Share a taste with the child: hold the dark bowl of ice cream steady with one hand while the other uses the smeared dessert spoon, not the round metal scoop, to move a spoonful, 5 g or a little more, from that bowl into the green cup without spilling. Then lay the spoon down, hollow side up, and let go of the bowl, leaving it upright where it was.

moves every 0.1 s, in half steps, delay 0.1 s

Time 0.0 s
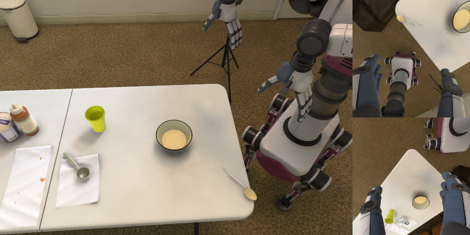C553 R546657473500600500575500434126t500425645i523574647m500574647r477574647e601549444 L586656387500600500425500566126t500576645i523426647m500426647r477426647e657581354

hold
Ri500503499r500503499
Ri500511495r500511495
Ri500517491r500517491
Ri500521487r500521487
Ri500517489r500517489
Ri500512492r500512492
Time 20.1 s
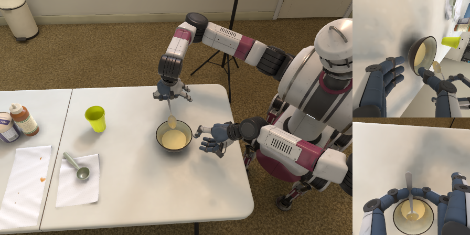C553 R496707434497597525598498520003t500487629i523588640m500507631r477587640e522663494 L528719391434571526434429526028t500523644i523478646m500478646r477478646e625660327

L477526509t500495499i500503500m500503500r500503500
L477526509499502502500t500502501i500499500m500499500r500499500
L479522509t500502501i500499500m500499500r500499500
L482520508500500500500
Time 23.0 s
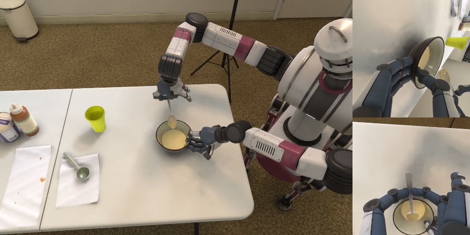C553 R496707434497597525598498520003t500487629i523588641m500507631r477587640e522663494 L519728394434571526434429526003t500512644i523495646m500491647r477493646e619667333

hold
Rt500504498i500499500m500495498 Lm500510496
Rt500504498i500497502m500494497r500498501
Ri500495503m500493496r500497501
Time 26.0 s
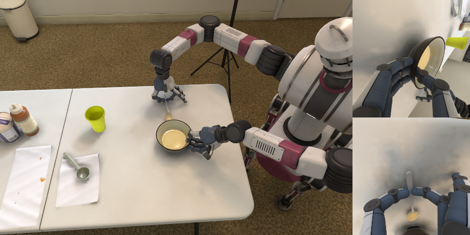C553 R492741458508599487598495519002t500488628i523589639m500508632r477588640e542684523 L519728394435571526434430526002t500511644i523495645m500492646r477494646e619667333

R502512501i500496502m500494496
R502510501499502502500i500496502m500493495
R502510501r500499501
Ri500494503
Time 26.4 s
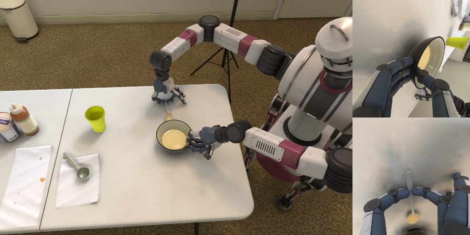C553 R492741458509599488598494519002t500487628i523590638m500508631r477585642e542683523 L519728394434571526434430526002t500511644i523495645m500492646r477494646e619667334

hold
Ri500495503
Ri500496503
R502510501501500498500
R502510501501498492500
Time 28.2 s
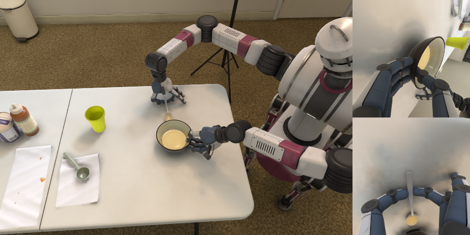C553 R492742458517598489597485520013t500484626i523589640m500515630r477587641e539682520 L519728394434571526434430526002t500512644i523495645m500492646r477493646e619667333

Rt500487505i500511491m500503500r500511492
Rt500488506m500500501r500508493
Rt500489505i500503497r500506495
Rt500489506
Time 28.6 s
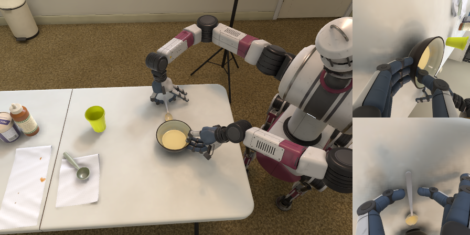C553 R493742458517598489597486521024t500478626i523600631m500520630r477599632e539682521 L519728394434571526434430526002t500512645i523495645m500492646r477494646e619667334

hold
Rt500490506
R497508501500500500500t500490506i500501500
R499508502500500504500
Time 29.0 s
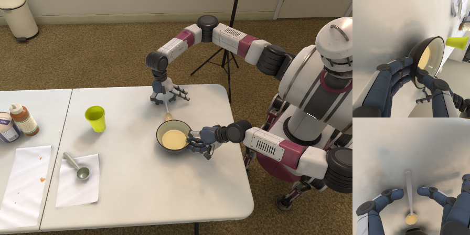C553 R493742458516598489597487521025t500476627i523602629m500519631r477602629e539682521 L519728394434571526434430526002t500512645i523495645m500492646r477494646e619667334

R499508502499502508500t500491507
R499508502498502510500
R499508502499502508500
Rt500493505
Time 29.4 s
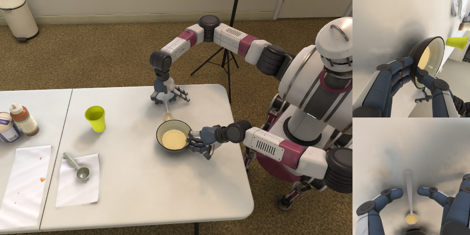C553 R493742458508599488598495520027t500474629i523603629m500519631r477602629e542684523 L519728394434571526434430526002t500512645i523495645m500492646r477494646e619667333

Rt500494505
hold
Rt500495504
hold
R499510497t500495504
R500510496501502496500 Lm500512494r500506498
R501512492t500496504
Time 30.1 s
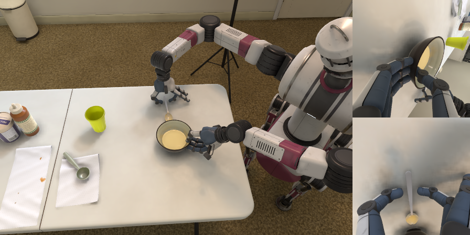C553 R492742458507599488598495519026t500475630i523603629m500519631r477602629e542684523 L519728394434571526434430526002t500512645i523495645m500492646r477494646e619667334

R504514491500502496500
R503516493t500496504
R502518494
R503518497
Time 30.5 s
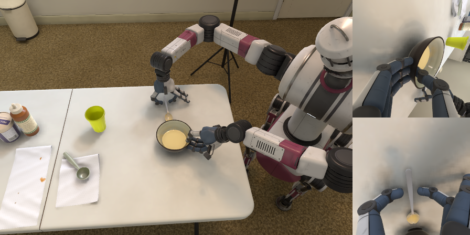C553 R492742457508599487598495518025t500476629i523603629m500519631r477602629e541683523 L519728394434571526434430526002t500512645i523495645m500492646r477493646e619667334

hold
hold
R504516500501500498500t500503502m500495500
Rt500504501
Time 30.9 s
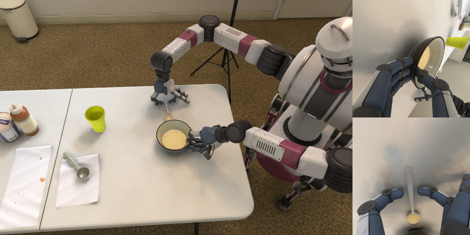C553 R492742457507599487598495517025t500476628i523603629m500519631r477602629e542683523 L519728394434571526434430526002t500512645i523495645m500492646r477493646e619667334

R504516500m500495500
Rt500503501m500495500
Rt500503501m500495500
R502514501501500498500t500498502
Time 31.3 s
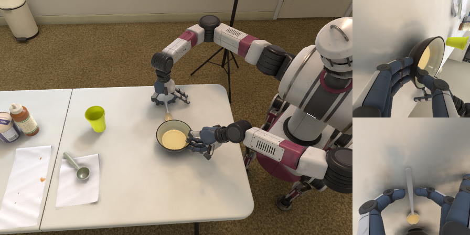C553 R492742456506599487598496518015t500480627i523603629m500513630r477602629e542683523 L519728394434571526434430526002t500512645i523495645m500492646r477493646e619667333

Rm500496501
Rm500496501
hold
Rm500497501
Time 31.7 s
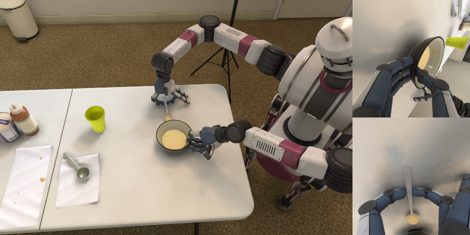C553 R493742456506599487598496517010t500480626i523603629m500508629r477602629e542684523 L519728394434571526434430526002t500512645i523495645m500492646r477493646e619667333

Rt500500502m500501501
Rt500503501i500498501m500498499r500498501
Rt500505500i500495504m500494497r500495504
Rt500506500i500494505m500492496r500494505
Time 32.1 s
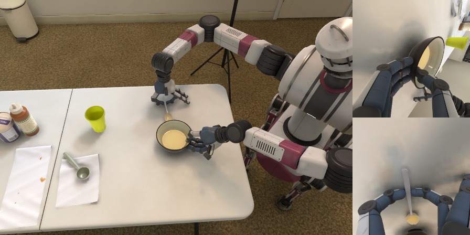C553 R492743456506599487598496517007t500481626i523602630m500506629r477601630e542683523 L519728394434571526434430526002t500512645i523495645m500492646r477493646e619667334

Ri500494505r500494505
Rt500505500i500494505m500493497r500494505
Rt500503501i500494505m500497499r500493505
Rt500502502i500494505m500498500r500493504
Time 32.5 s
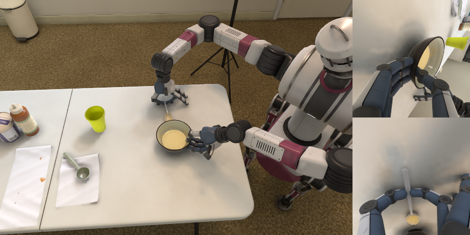C553 R492743456507599487598496518004t500483626i523600631m500505628r477594636e542683523 L519728394434571526434430526002t500512645i523495645m500492646r477493646e619667334

Ri500494505r500496503
hold
hold
R501510503t500502501m500497499r500499500
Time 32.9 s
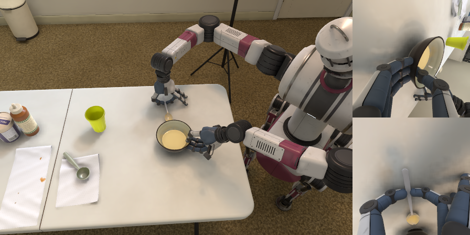C553 R492742456507599487598495518005t500483626i523599632m500505629r477592638e542683523 L519728394434571526434430526002t500512645i523495645m500492646r477493646e619667334

R501508503r500501499
R501504503
R501498503r500499501
R502486501
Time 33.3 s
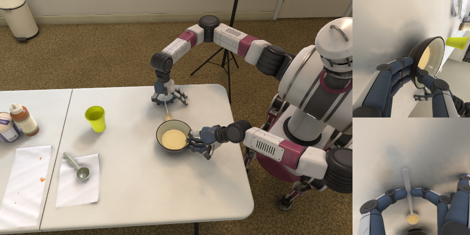C553 R493742456507599487598495517005t500483627i523598633m500505629r477593637e542683523 L519728394434571526434430526002t500512645i523495645m500492646r477493646e619667333

R502474501t500503500m500495498
R500458500t500504499i500497502r500499500
R500448500i500497502r500499500
R500440500i500496503r500498501
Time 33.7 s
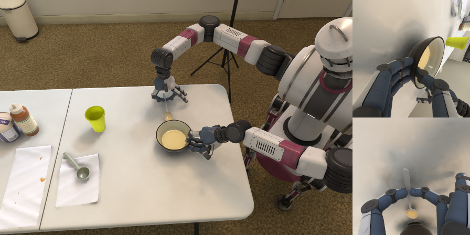C553 R493734456507599487598495517003t500484628i523593637m500504630r477590638e542683523 L519728394434571526434430526002t500512645i523495645m500492646r477493646e619667333

R500438500i500495503m500496498r500496503
R500442500m500495498r500495503
R500450500
R500464500i500497501r500499501
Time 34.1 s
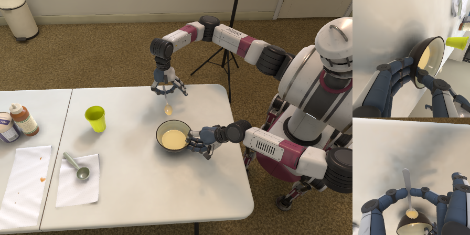C553 R493722457507599487598495517003t500484629i523588640m500504630r477586641e540682522 L519728394434571526434430526002t500512645i523495645m500492646r477493646e619667333

R500478500i500499501r500501499
R500490500i500501500r500503498
Ri500502499r500503498
Ri500502499
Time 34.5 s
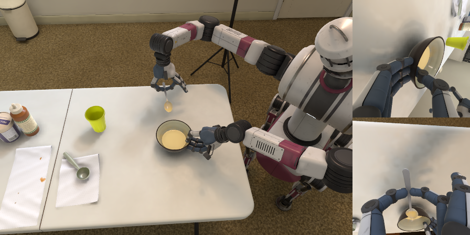C553 R493719457507599487598495517003t500484629i523588640m500504630r477588640e540682521 L519728394434571526434430526002t500512645i523495645m500492646r477493646e619667333

Ri500502499r500502499
hold
R501496496502500501500i500502499m500496498r500501499
R502488488504500501500i500503498
R505480476509498504500i500504497
R509472460516498508500
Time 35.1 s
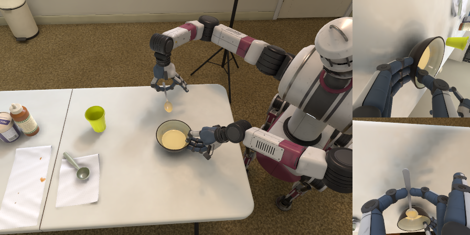C553 R493717455506599489598496517003t500484629i523593637m500504630r477590639e538680519 L519728394434571526434430526002t500512645i523495645m500492646r477493646e619667333

R511468442523498513500
R515468427528498515500
R516472423530498516500
R517478427528498515500e452464418
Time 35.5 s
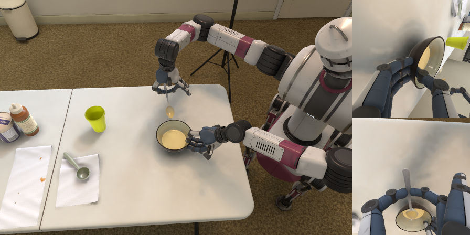C553 R495711443497600507598502519003t500484629i523593637m500504630r477590638e528672506 L519728394434571526434430526002t500512645i523495645m500492646r477493646e619667334

R513484443521498512500
R509490459514498508500
R506492479509498504500
R503496493504500501500
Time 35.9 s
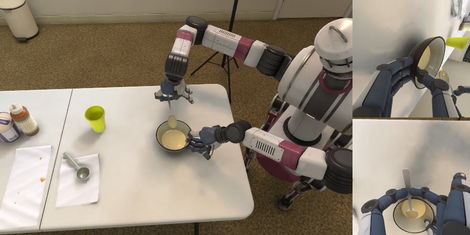C553 R498708432489597522598506521003t500484629i523593637m500504630r477590638e522667495 L519728394434571526434430526002t500512645i523495645m500492646r477494646e619667333

hold
hold
R500500500
hold
R501502498504500501500
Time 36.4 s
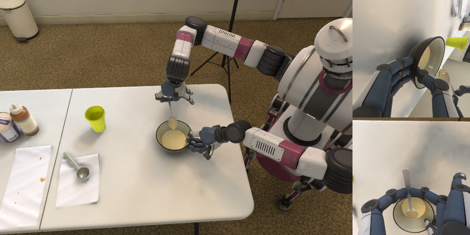C553 R498708432489597522598506521003t500484629i523593637m500504630r477590638e522667494 L519728394434571526434430526002t500512645i523495645m500492646r477494646e619667333

R502504494508500501500
R502510488516500502500
R503514482524500505500e484480451
R505518476529500507500e485464439
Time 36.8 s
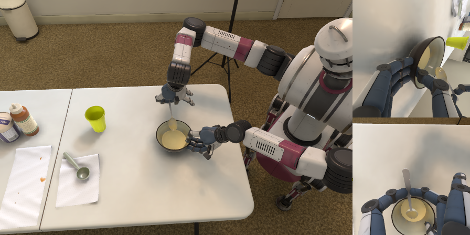C553 R498710430487594533598506521003t500484629i523593637m500504630r477590638e519665488 L519728394434571526434430526002t500512645i523495645m500492646r477494646e619667333

R505518474531500508500e487460433
R504520478528500506500e490468436
R503524482520500503500e493480446
R504526484512500502500e494494459
